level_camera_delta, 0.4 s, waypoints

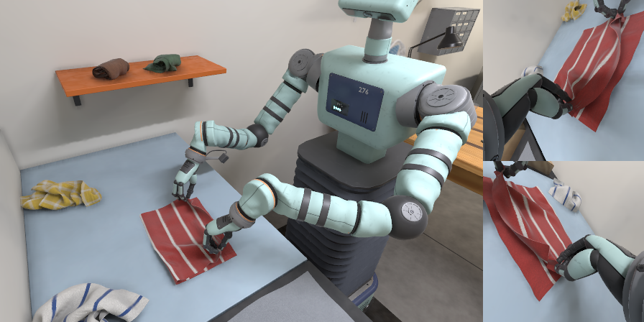R -148 571 690, -1 100 -1, -65 -2 -76, 0, tips 14 35 102, 18 48 104, 4 49 104. L -38 571 497, -2 100 0, 99 2 13, 0, tips 13 -35 103, 18 -46 105, 3 -45 104. Base. Camera 1414, 2 53 85, 100 -3 0

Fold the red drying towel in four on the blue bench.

R500516504502501499499t500503499i500497499m500499500 L503516498500498499500t501492497i499506497m500502499 B500500500
